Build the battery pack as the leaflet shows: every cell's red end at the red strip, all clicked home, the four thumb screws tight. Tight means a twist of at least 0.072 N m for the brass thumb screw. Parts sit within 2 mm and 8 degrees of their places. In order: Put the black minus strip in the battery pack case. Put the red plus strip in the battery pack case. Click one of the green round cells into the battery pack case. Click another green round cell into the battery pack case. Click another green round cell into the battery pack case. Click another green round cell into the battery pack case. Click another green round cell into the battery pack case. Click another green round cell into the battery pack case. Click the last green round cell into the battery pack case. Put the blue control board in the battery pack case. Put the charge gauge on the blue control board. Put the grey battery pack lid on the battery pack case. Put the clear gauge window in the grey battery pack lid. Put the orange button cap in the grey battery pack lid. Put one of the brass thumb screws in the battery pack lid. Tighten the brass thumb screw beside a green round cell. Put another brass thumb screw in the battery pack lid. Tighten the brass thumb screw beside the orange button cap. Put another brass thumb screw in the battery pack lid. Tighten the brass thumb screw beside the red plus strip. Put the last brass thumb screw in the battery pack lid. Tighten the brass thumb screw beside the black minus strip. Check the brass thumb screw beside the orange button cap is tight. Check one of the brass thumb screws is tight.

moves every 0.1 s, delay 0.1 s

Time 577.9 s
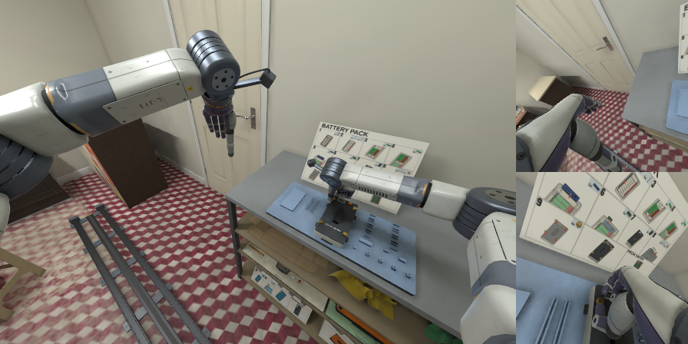C536 R579628380500600499568500573008t517530606i518563608m506543568r490542559l478541554e619565299 L479554361500600500523500403096t515512623i521394624m504394625r487393622l472396602e415525294

R500500501501444501500m500500505r500500504l500500503
R500499501501449501500m500500502r500500502l500500502
R500500501500453501500m500500502r500500502l500500502
R500500502500458501500
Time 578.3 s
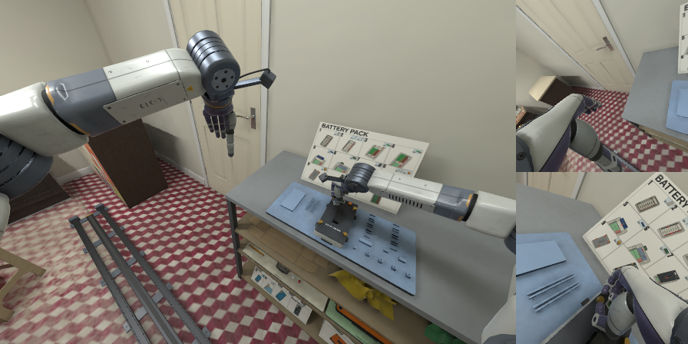C536 R579628380501600499502501600007t518531606i518563608m506543573r490541564l478539558e627562289 L479554361500600500523500403096t515512623i521394624m504394625r487393622l472396602e415525294

R500500502500461501500r500499501
R500500502500462501500r500499501
R500500502500462501500
R500499502501461501500
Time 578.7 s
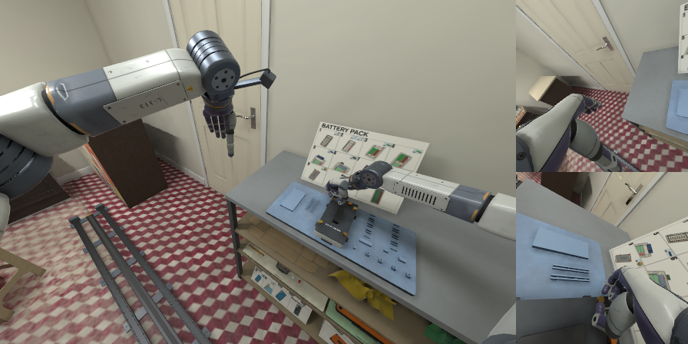C536 R579628380501600499451501587007t518531606i518563608m506543574r490540566l478539559e627563289 L479554361500600500523500403096t515512623i521394624m504394625r487393622l472396602e415525294

R499500501501460500500
R499500500500455500500
R498500500500450500500
R498500500500445501500
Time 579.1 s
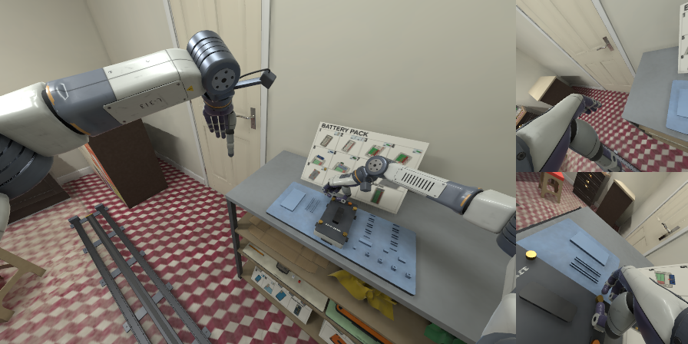C536 R578628381501600500412501547007t518531606i518563608m506543574r490540566l479539559e621567297 L479554361500600500523500403096t515512623i521394624m504394625r487393622l472396602e415525294

R498500500500441500500
R498500499500439500500
R498500499499441499500e442498548
R498500499499448499500
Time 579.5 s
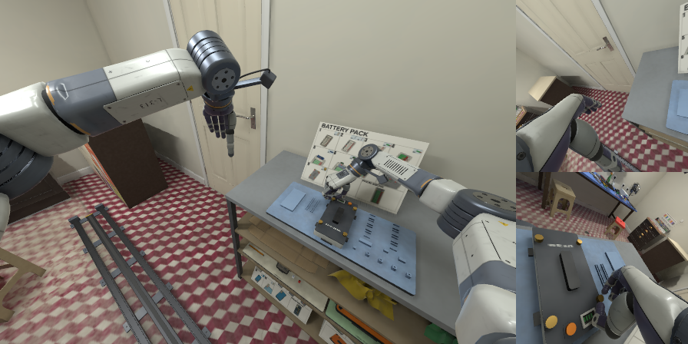C536 R578628380499600501404500471007t518531606i518563608m506543574r490540566l479539559e603570314 L479554361500600500523500403096t515512623i521394624m504394625r487393622l472396602e415525294

R499498499499457499500
R500500499500474499500
R501502499500489498500
hold
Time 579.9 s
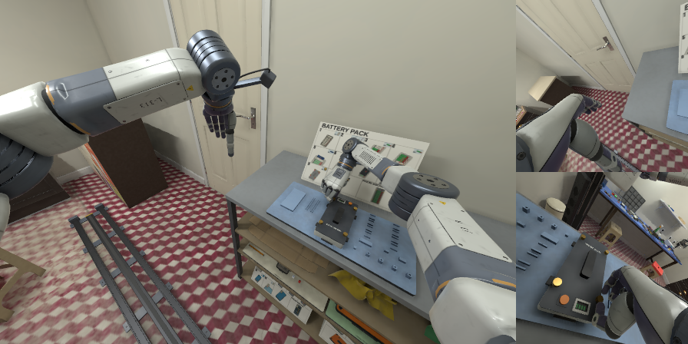C536 R577628380499600501429500430007t518531606i518563608m506543574r490540566l479539559e591569321 L479554361500600500523500403096t515512623i521394624m504394625r487393622l472396602e416525294

hold
hold
hold
R501500500
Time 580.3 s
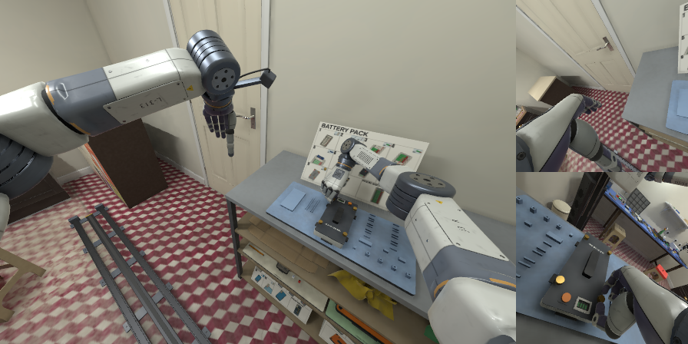C536 R577629380500600501429500429007t518531606i518563608m506543574r490540566l479539559e590569322 L479554361500600500523500403096t515512623i521394624m504394625r487393622l472396602e416525294

R502500499
hold
hold
hold
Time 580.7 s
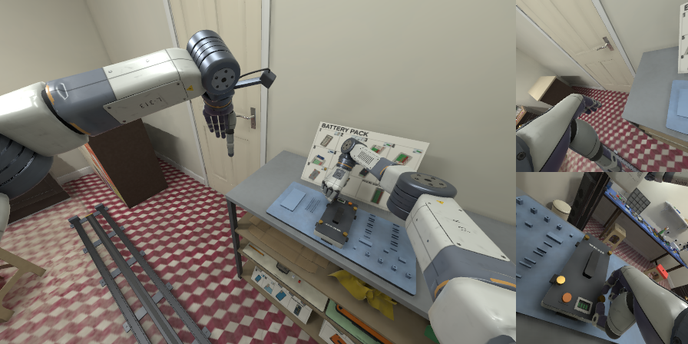C536 R578629380500600501429501429007t518531606i518563608m506543574r490540566l479539559e591569321 L479554361500600500523500403096t515512623i521394624m504394625r487393622l472396602e415525294

Rt500505500i501494499
hold
Ri501495500
Rt500498500i500499500
Rt500500498i500497498m500500499r500500499l500500499
Rt501503498i501495497m500500497r500500497l501500497
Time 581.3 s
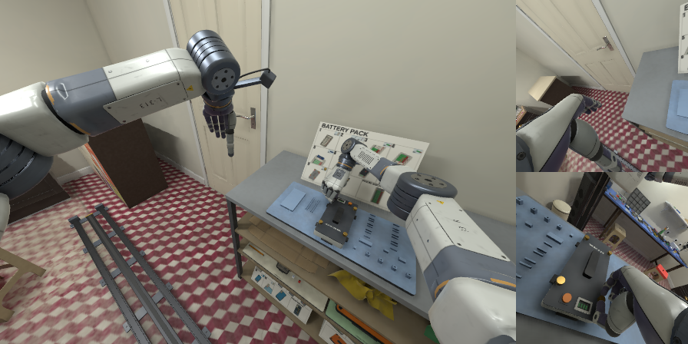C536 R578629380500600501429501429002t518533606i518559608m506543574r490540565l478539559e591569321 L479554361500600500523500403096t515512623i521394624m504394625r487393622l472396602e416525294

R501500501500502500500t500505498i501495497
R501500501500513500500t500505498i501494497m500500497r500500497l501501497
R501500501500527500500t500505498i501493497m500500497r500500497
R501501502500543501500m500500497l500500498e545500472
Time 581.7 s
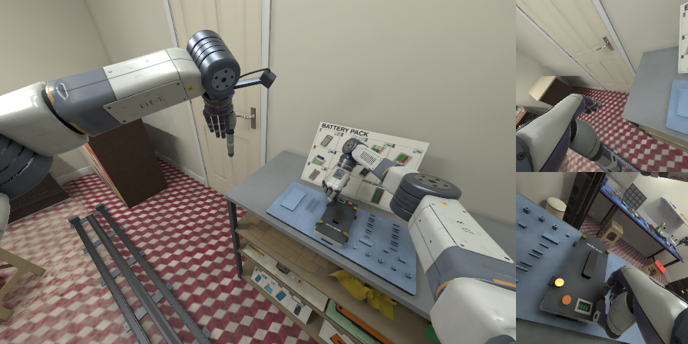C536 R578629380501600500419501441001t518534605i518559608m506543570r490540562l479540556e596569319 L479554361500600500523500403096t515512623i521394624m504394625r487393622l472396602e416525294

R502501502500554501500m500500497r500500497l500500498
R502501502500561501500m500500497l500500498
R502501502500561501500m500500497r500501497l500501498
R503501502501558501500e542490454
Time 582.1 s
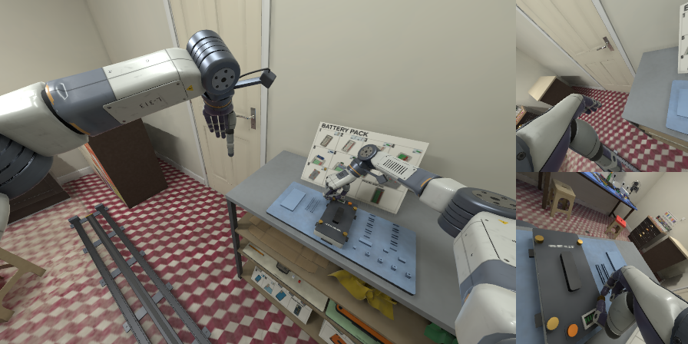C536 R578629381501600499401501512001t518535605i518559608m507543566r490540558l479540553e616568303 L479554361500600500523500403096t515512623i521394624m504394625r487393622l472396602e416525294

R503501501501555501500m500501497l500501498
R503501501501550501500r499501499
R503501501500544501500
R503501501500540500500
